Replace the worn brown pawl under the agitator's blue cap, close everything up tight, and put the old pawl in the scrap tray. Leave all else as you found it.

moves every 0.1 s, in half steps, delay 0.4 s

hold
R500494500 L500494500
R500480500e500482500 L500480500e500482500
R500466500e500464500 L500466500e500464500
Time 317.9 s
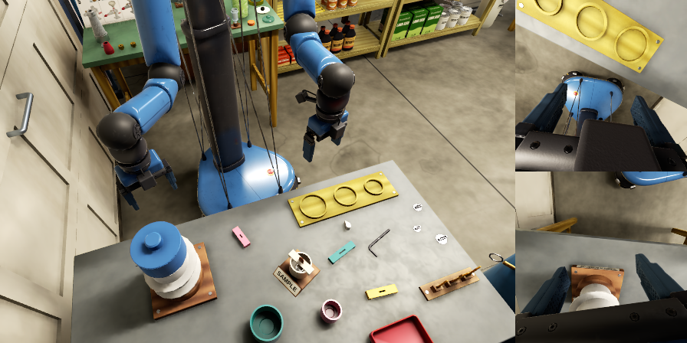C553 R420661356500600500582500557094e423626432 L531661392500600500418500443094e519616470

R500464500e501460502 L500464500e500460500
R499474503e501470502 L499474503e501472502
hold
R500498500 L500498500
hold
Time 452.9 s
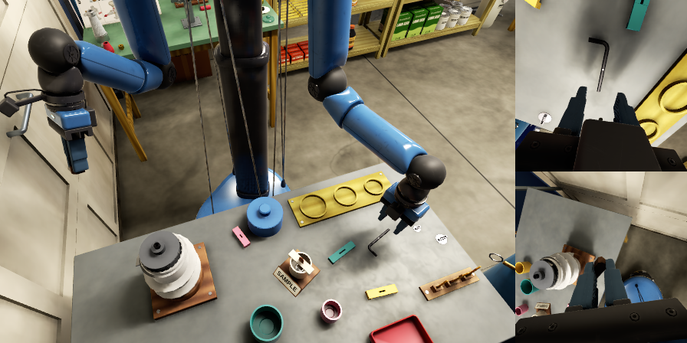C553 R391623350487590459426518564015e418621432 L576689347499600500440500580042e532620413

L500510500500500500493
L500522500500500500483
L500524500
L500524500500500500482
L500528500
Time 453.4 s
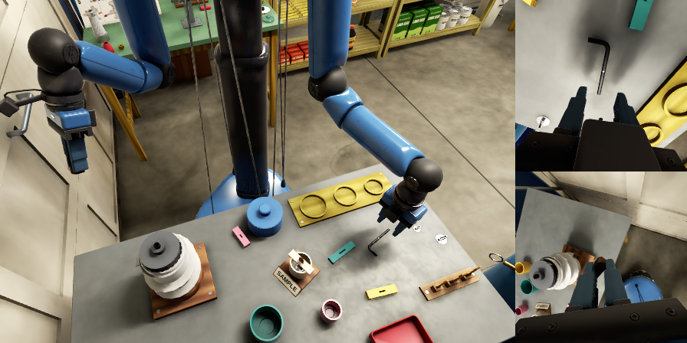C553 R391623350487590459426519564015e418621432 L576692347500600500440500580042e532620413

L500532500
L500530500
L500526500
L500516500
hold
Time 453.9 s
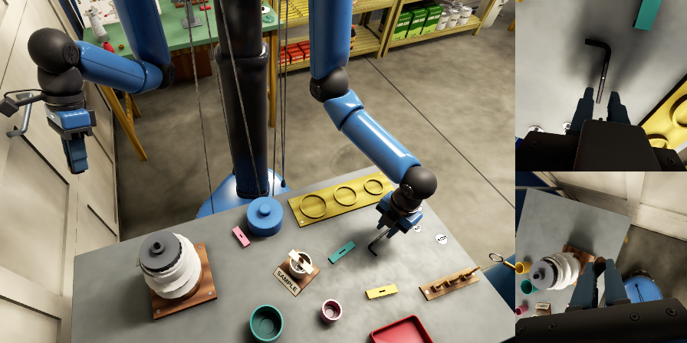C553 R391623350487590459426519564015e418621432 L576699347500600500440500580024e533620412

L500500500500500500476
hold
hold
hold
hold
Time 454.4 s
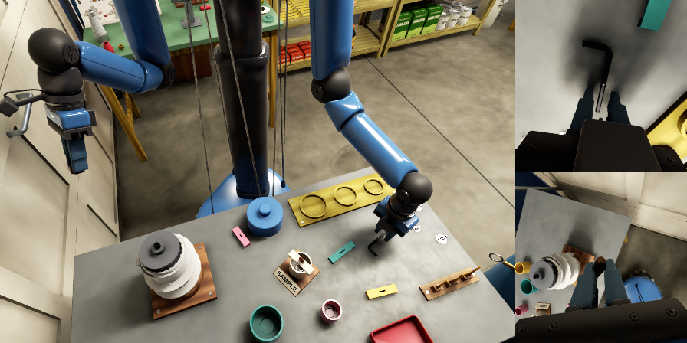C553 R391623350487590459426519564015e418621432 L576704347500600500440500580023e534620410

hold
hold
hold
hold
hold
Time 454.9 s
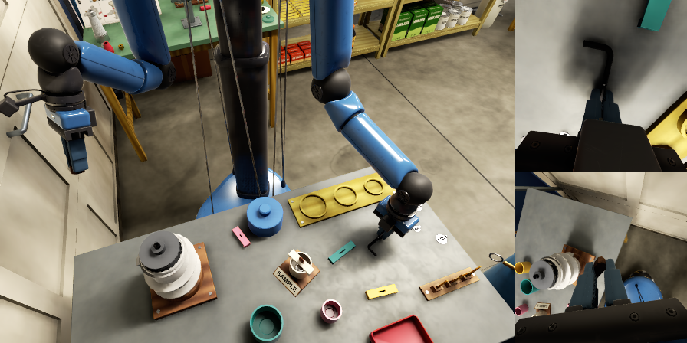C553 R391623350487590459426519564015e418621432 L576704347500600500440500580006e534620410

L500478500
L496454500498498501500
L480438496495488502500
L458428490492478506500
L436422485490470511500
L421420481487466515500
L412422476485464516500
L406426477484460518500
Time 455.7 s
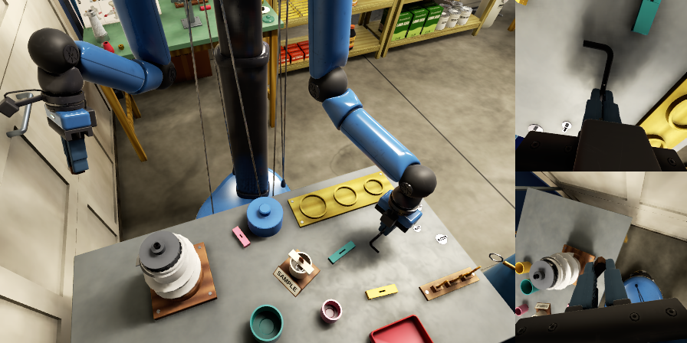C553 R391623349487590459426518564015e418621432 L574695347499600498437501578006e531620414

L403430476484460523500
L402432474485460525500
L401432475486460526500
L398434474485458529500
L398436474485458531500
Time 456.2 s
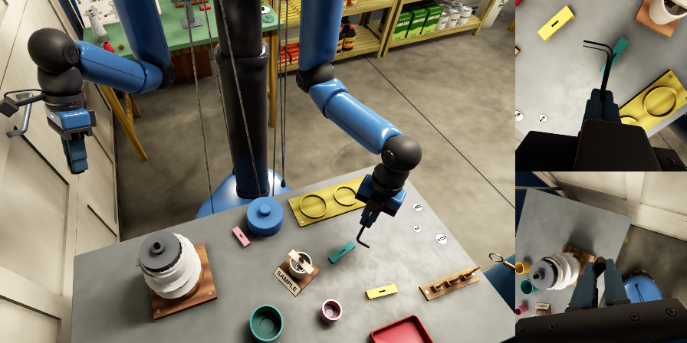C553 R391623350487590459426518564015e418621432 L552674341490598483415500553006e525621424

L398436474485460535500
L395436473486460537500
L394436474487462539500
L394438476487464543500
L394440476488464545500
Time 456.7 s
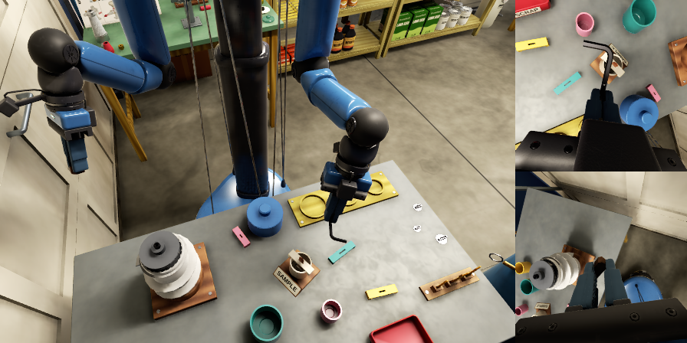C553 R391623350487590459426519564015e418621432 L525655335478590464403483517006e523621432

L393438477489466547500
L392438479489468549500
L391438484489472549500
L392436485490474551500
L394434489491476552500
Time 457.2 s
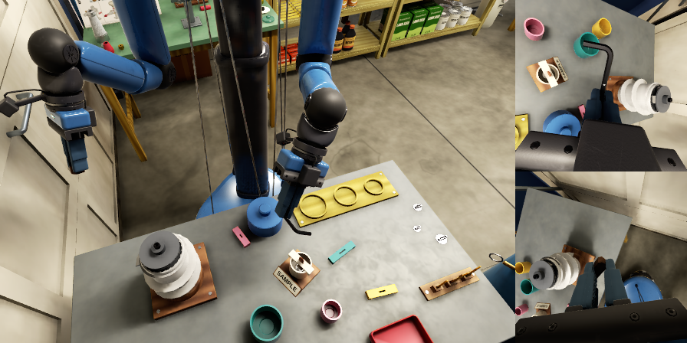C553 R391623350487590459426519564015e418621432 L497638328464574443415449487006e526620436

L394432494491480552500
L395432497491484552500
L395430497491486552500
L396430499492488550500
L397430501494492549500
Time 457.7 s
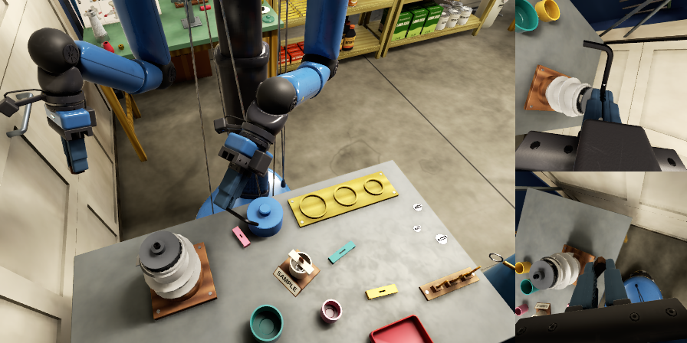C553 R391623350487590459426519564015e418621432 L467621324453549426453416474006e529621433

L402432501493496547500
L410436500493498543500
L426446497496498535500
L446460496498500525500
L471480498497500512500
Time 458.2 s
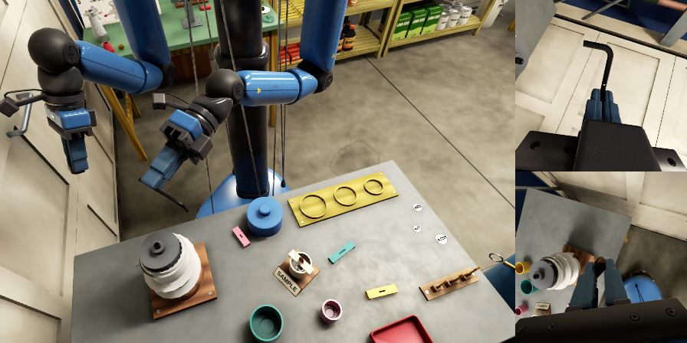C553 R391623350487590459426518564015e418621432 L439602323447519417501403477006e523621422

hold
L503498501
hold
hold
hold
